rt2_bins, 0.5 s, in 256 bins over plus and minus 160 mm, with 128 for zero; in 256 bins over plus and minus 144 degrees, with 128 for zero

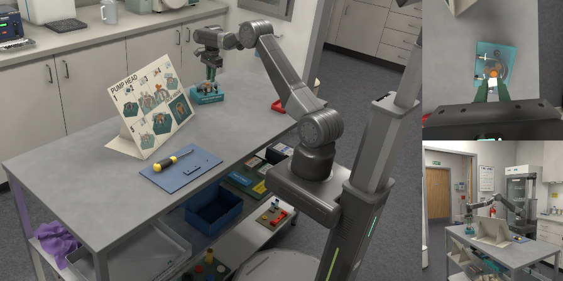R 768 -151 108, 0 0 -100, 100 -5 0, 20. Base. Camera -496 1096 901, 59 -60 -54, -68 -73 6

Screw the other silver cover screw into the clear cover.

0 132 142 128 128 128 181 209 128 128 128
